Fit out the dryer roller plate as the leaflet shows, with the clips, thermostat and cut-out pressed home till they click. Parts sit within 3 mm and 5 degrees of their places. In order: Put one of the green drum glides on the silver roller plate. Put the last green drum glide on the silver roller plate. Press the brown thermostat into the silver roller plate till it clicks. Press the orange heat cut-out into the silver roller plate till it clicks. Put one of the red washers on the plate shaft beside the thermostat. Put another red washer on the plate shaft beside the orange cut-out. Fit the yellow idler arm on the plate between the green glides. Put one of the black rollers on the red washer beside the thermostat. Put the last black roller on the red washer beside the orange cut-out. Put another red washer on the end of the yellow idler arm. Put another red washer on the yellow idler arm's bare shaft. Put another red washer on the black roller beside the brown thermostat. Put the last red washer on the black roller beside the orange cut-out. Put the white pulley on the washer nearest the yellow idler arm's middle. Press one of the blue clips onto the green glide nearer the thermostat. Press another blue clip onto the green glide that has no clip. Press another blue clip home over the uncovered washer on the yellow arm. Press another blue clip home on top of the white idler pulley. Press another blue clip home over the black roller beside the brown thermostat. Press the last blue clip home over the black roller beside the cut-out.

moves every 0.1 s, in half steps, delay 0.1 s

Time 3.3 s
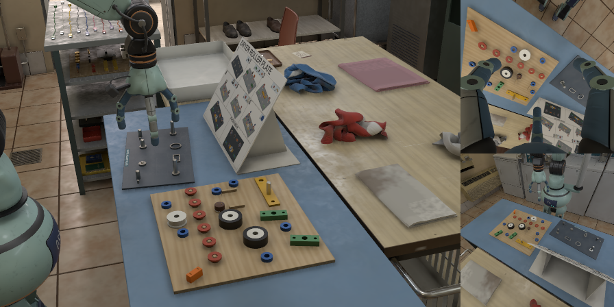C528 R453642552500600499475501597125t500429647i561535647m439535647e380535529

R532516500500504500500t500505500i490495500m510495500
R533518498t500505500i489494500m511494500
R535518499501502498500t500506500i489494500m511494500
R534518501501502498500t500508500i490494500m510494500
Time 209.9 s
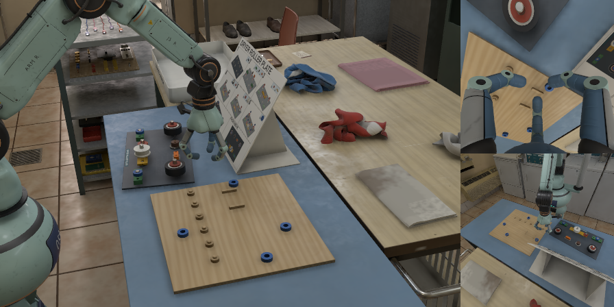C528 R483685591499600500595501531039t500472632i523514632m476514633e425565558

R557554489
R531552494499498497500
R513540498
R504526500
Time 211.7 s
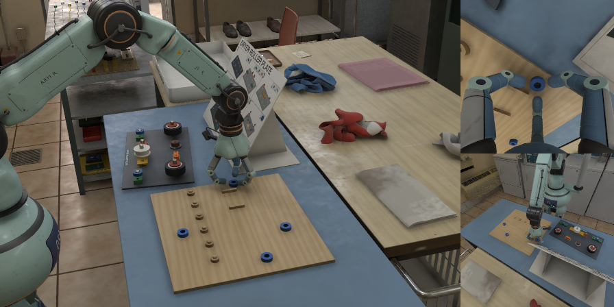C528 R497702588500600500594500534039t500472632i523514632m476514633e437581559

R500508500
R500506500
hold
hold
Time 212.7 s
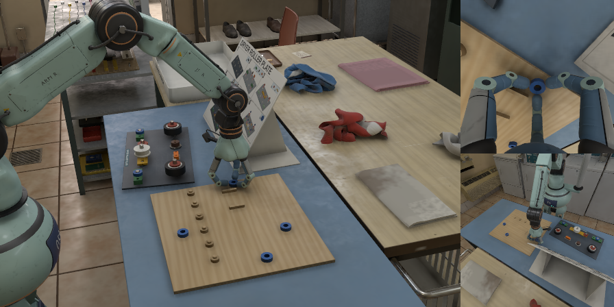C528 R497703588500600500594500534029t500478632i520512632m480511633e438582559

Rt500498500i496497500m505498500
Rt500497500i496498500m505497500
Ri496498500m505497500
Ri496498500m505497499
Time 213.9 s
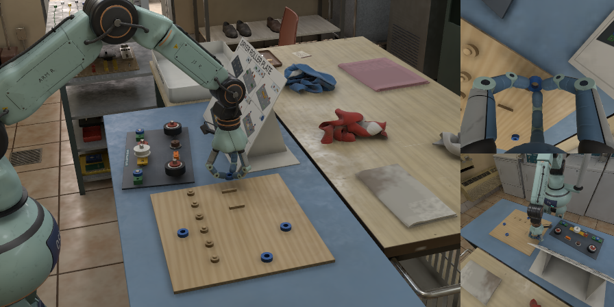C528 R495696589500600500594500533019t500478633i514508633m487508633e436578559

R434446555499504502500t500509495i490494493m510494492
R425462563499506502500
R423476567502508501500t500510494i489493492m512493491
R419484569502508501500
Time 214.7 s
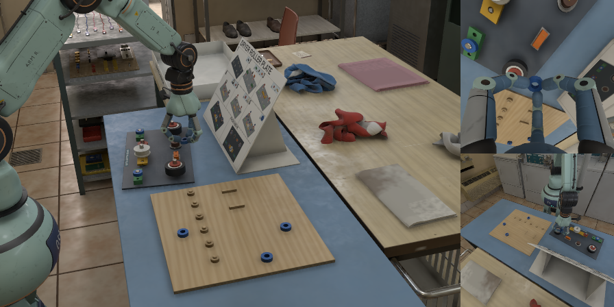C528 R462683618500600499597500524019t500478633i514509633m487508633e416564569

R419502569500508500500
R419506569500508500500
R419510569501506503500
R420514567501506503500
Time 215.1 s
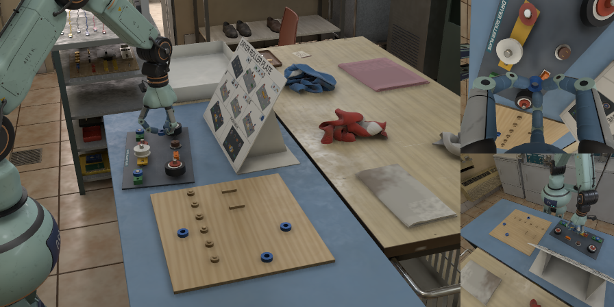C528 R444684633501600499598499518019t500478633i514509633m487508633e407564577

R423522567502506501500
R436530556502504501500
R456534537
R475532523
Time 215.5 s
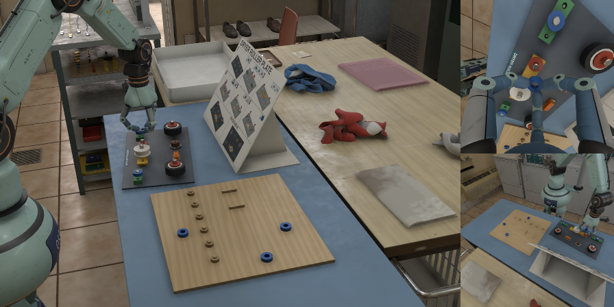C528 R429689646500600500599500514019t500478633i514509633m487508633e401568586

R490526510
R498516503
R500510500
R501506498500502500500m511494492
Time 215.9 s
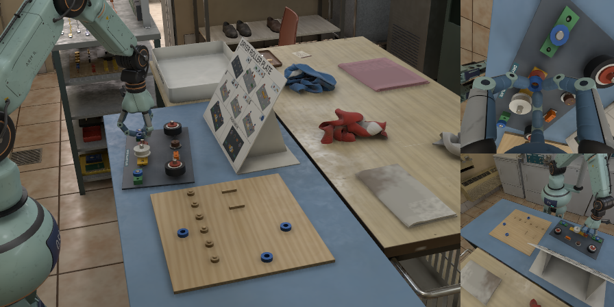C528 R426694649500600500599500514019t500478633i514509633m487508633e400571590

hold
R500500500
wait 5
R503500499
R505502499
R507504499
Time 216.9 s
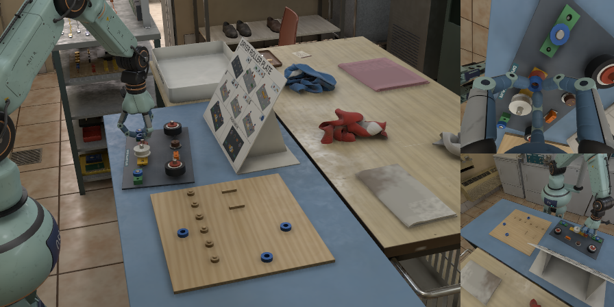C528 R427695648500600500599500513019t500478633i514509633m487508633e400572590

R504508500
R500510500
R500510500
R500510500
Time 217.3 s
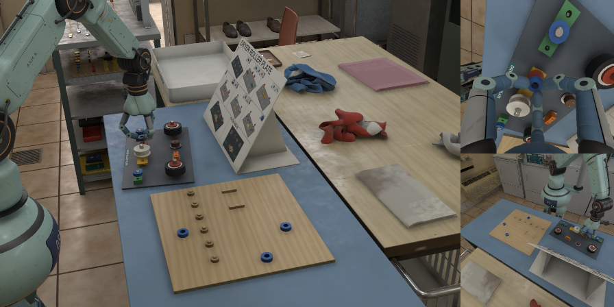C528 R427696648500600500599500513019t500478633i514509633m487508633e401573591

R500510500
R500510500
R500510500
R500508500
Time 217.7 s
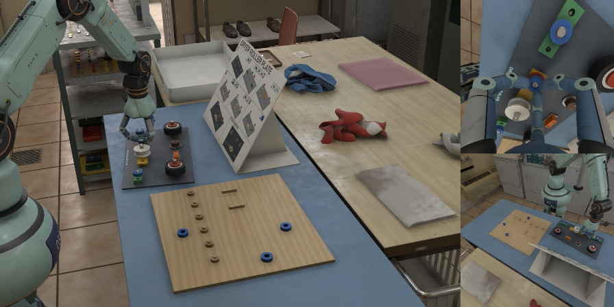C528 R427698648500600500599500514019t500478633i514509633m487508633e401574591

hold
hold
hold
R500508500
R500514500
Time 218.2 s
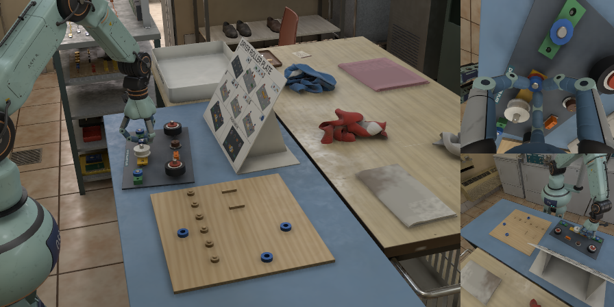C528 R427699648500600500599500514020t500478632i514509633m487508633e402574592

R500518500
R500520500t500510494i490492493m511494493
R502522501t500509496i489492492m512492491
R502526501
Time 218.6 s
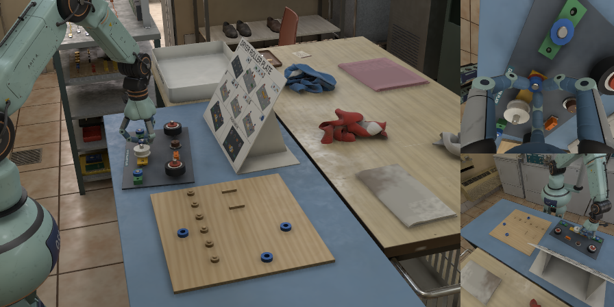C528 R427700648500600501599500514020t500478631i514509632m487508633e402575592

R501502503500500500500
hold
hold
R502502501
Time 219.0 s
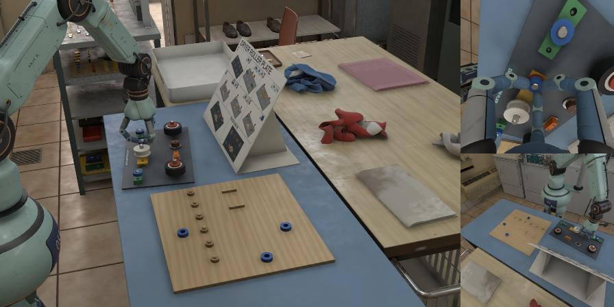C528 R427700648499600501599500514020t500478632i514509632m487508633e402575592

hold
hold
R500500500
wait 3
Rt500507497i491494494m509494493
Rt500503499i496497498m504497498
Rt500499500i501500500m499500500
Rt500497500i503502500m497502500
Rt500495500i505503500m495503500
Rt500495501i507504500m491505500
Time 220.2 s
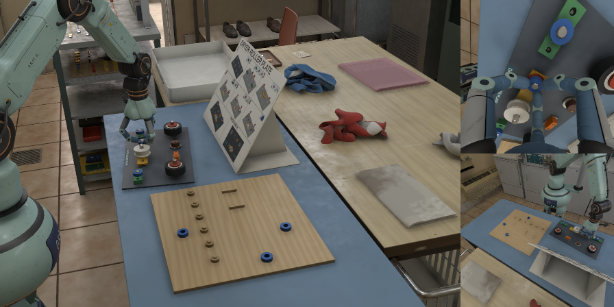C528 R427699648500600501599500514021t500477632i514509633m487509633e402574592

Rt500499501
Ri504501500m496502500
Rt500502500
hold
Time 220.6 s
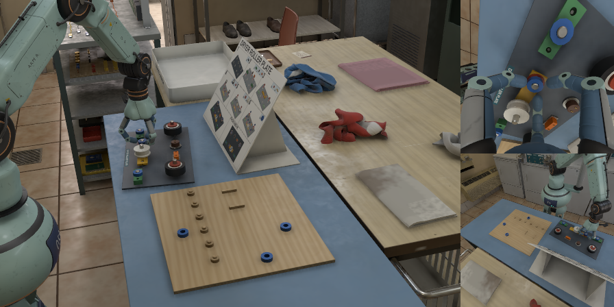C528 R427700648500600501599500514035t500474633i521513633m479513633e402575592

hold
R501486498m500499499
R502468492t500498500i502501500m497501499
R510452471
R518444448t500498500m498501500
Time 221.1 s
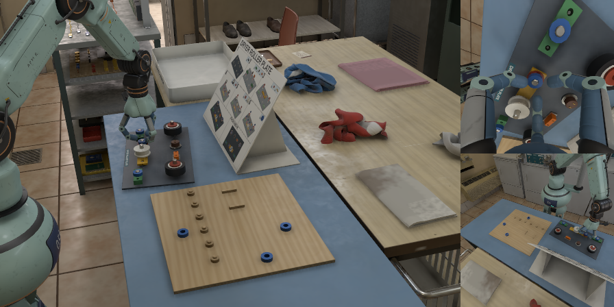C528 R428696648500600501599500514035t500475633i522513633m478513633e401572590

R525448427
R530464411498498499500
R534476404
R535484402
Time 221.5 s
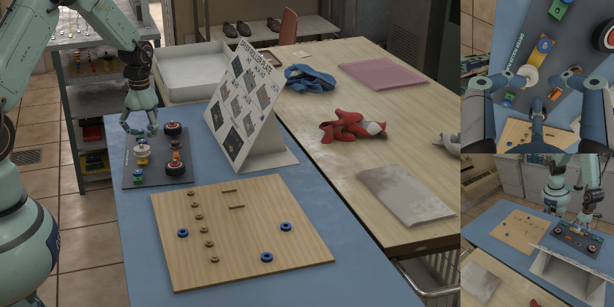C528 R433685632500600501599500514039t500473633i524514633m476514632e402561578

R533492401
R533496401
R536498401
R536500401
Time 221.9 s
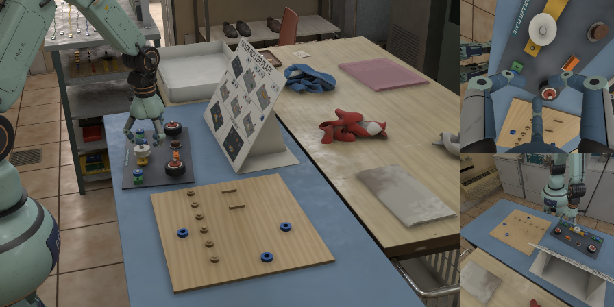C528 R440683611500600501599500515039t500473633i524514633m476514632e404554566

R534502400498498499500
R535500402
R535500402
R535500402
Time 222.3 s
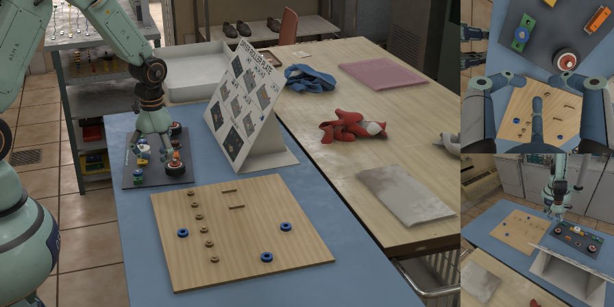C528 R448683588500600501599500516039t500473633i524514633m476514632e407550554

R536502401
R535502402498498499500
R535504402
R536508401
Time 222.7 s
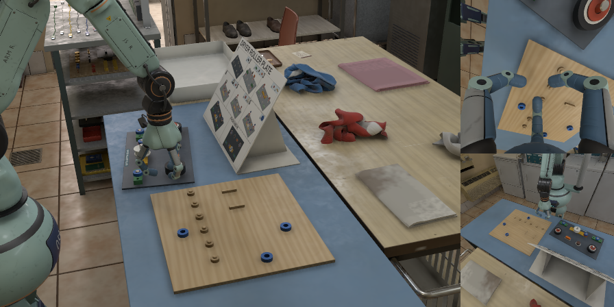C528 R456683567500600501599500516039t500473633i524514633m476514632e410549544

R535516402
R536522405
R533534413498498499500
R528546422
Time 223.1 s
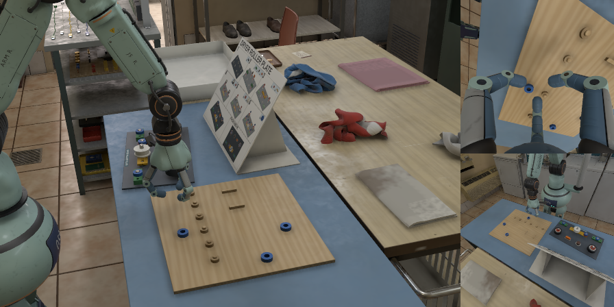C528 R463686545500600501599500516039t500473633i524514633m476514632e416550535

R519548446
R512546470
R507536488
R502524497
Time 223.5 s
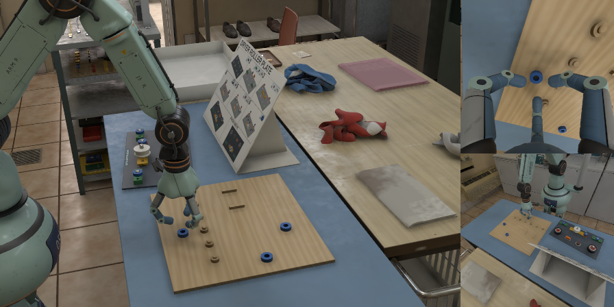C528 R468696532500600501598500517039t500473633i524514633m476514632e425557530

R500514500
R499508502
hold
R500502500
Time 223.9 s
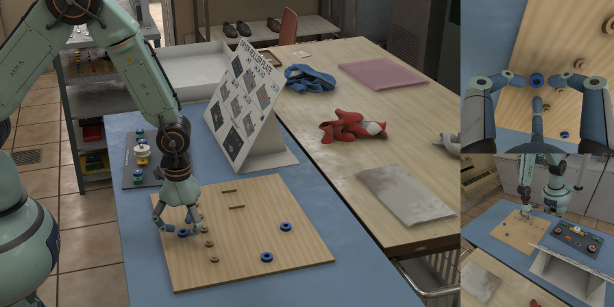C528 R468700532500600500598500517039t500473633i524514633m476514632e428559530

hold
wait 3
R496504502500502500500
R496508502
R497510501
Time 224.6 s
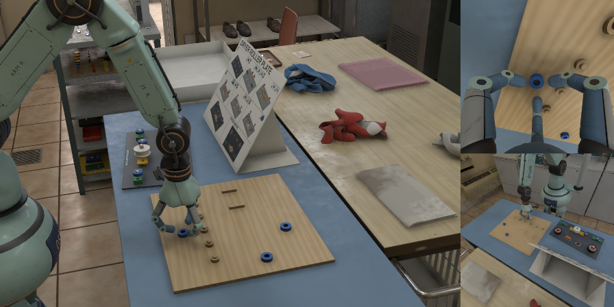C528 R467701532500600500599500517039t500473633i524514633m476514632e428560530

R500508500
R500508500
R500506500
hold
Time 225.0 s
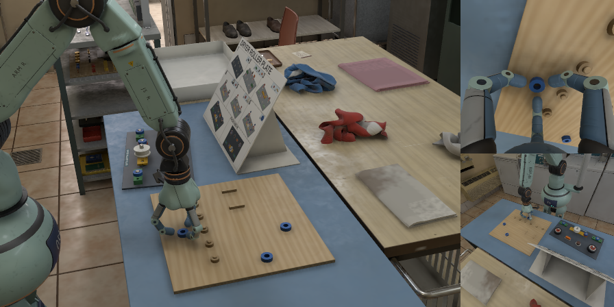C528 R467703532500600500599500516039t500473633i524514633m476514632e429561530

hold
Rt500506500i496497500m504498500
Ri495497500
Rt500505500m504497500
Rt500503500i495497500m504497500
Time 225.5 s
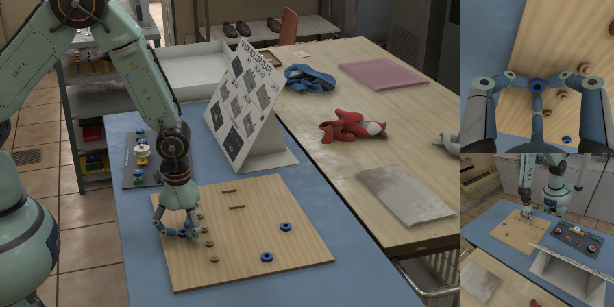C528 R467703532500600500599500516032t500477633i521512633m479512633e429561530

Rt500502500i495497500m504497500
Rt500503500i495497500m504498500
Rt500503500i495497500m504498500
Rt500499500i499500499m501500500
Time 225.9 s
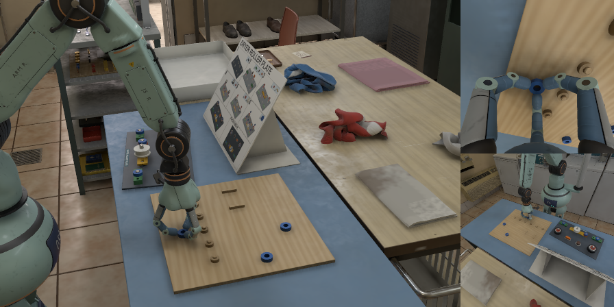C528 R467703532500600500599500516022t500481633i516509633m483509633e429561530

R500502500t500502498i495498496m505498497
Ri495497496
R500500500
R499484502i495498497
R497466505
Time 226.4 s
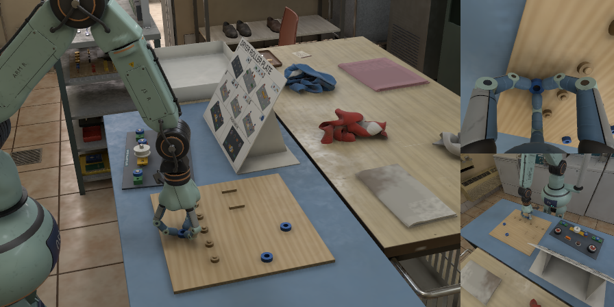C528 R467703532500600500599500516021t500481632i515508633m484509632e429561530

R490444522m504497497
R482432543t500503498i494498497m505497497
R474438566i493497496m506496496
R468452585t500504497m507496496
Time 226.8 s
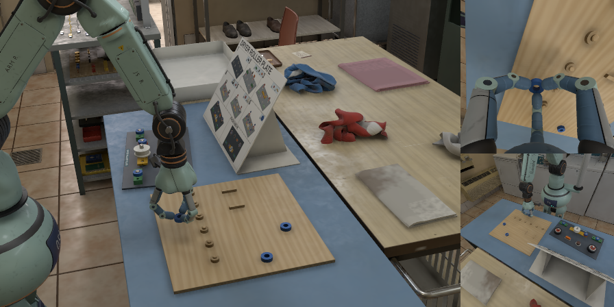C528 R465692537501600500599499517021t500481632i515508632m484509632e420553532

R464470592t500505497i492497495m508496495
R463480597i492496495m508495495
R462488598501502503500t500506497i491496495m509495494
R460492599t500507496i490496494m510494493
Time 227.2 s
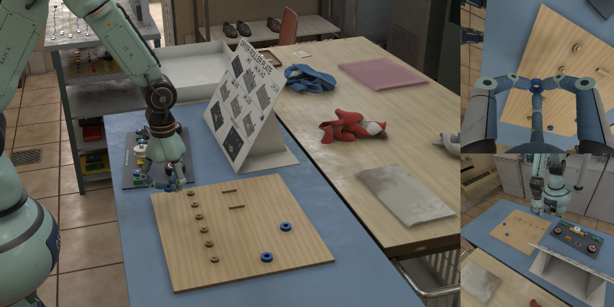C528 R458684557501600499599499516020t500481632i515508632m484509632e411548540

R461496600i489495493
R462500600
R462502598
R461502600502502501500
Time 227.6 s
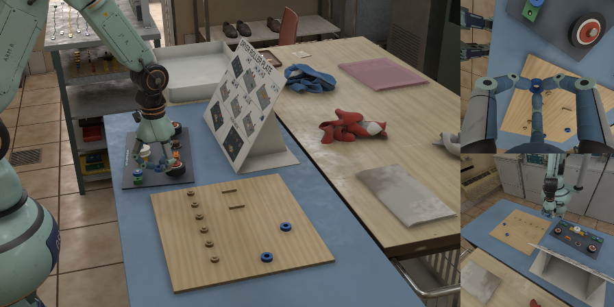C528 R448682582500600499599500516020t500481632i515508632m484509632e406549553

R461502600
R463502601
R462504598
R461506600
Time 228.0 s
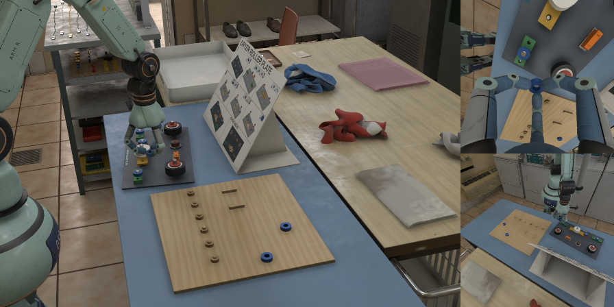C528 R441683601500600499599500515020t500481632i515508632m484509632e404551561

R462508598
R466512591502502501500
R472516574
R479518553
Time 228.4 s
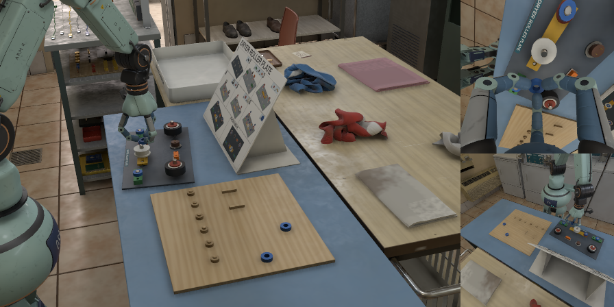C528 R432684622500600499599500514020t500481632i515508632m484509632e401557573

R488518533t500506497i491496495m509494494
R495516513t500505497i493497496m507495495
R498512503
R500508500
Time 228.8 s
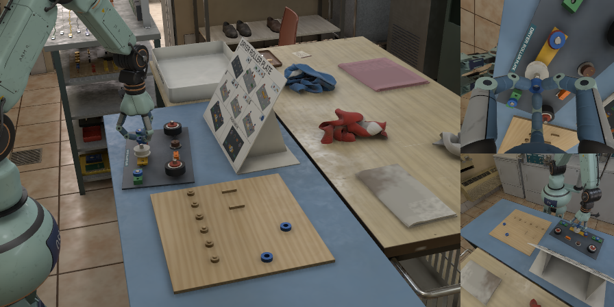C528 R429689630500600500599500514020t500481632i515508633m484509632e401561579

hold
hold
R500500500
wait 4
R500502500
R499504502
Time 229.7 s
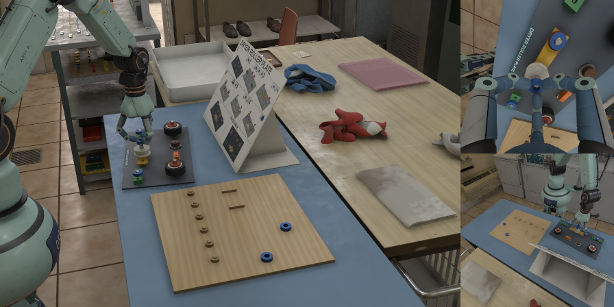C528 R429689630500600500599500514020t500481632i515508633m484509632e401561579

R498506503
R498508503
R500510500
R500510500
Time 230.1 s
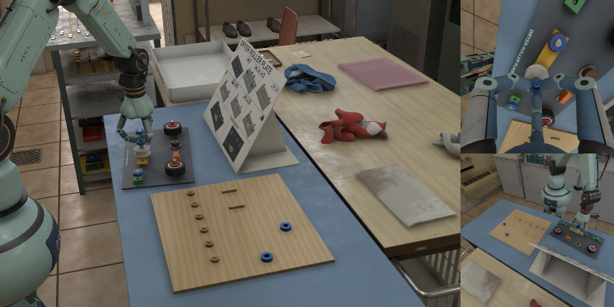C528 R429691631500600500599500514020t500481632i515508633m484509632e401562580

R500510500
R500510500
R500510500
R500510500
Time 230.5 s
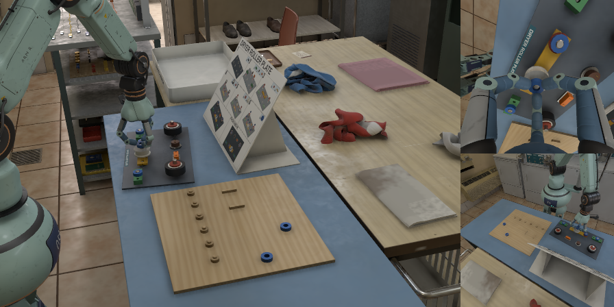C528 R429693631500600500599500514020t500481632i515508633m484509632e402563581

R500510500
R500512500i492498496m507494495
R500516500t500506497i491497495m508493494
R500518500t500507497i490496494m509492494
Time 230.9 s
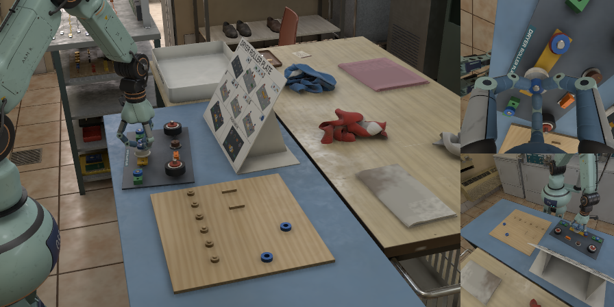C528 R429694631500600500599500514021t500480632i515508632m484509631e402564581

R500522500t500507497
R500524500i489495493m511494495
R501502503
R500500500
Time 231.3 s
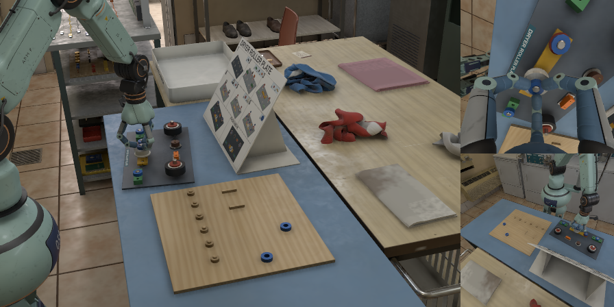C528 R429695631500600501599500514021t500480631i515508631m483509630e403565582

hold
hold
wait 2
R500500500
hold
